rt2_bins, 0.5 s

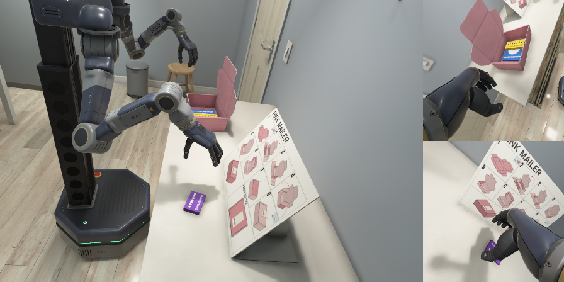R 409 -466 124, 0 1 -100, 98 -18 0, 80, tips 15 -1 124, 21 94 125, 4 94 126, -13 94 122, -28 95 107. L 418 265 183, 0 0 -100, -71 71 0, 44, tips 15 -17 125, 21 -76 126, 4 -76 125, -13 -77 121, -27 -79 110. Base. Camera 249 -1131 660, 22 80 -56, 97 -17 15

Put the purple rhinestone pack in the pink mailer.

0 118 61 89 129 128 84 43 128 128 128 128 128 128 128 128 128 128 128 128 128 128 128 128 128 128 128 128 128 138 128 128 128 128 128 128 128 128 128 128 128 128 128 128 128 128 128 128
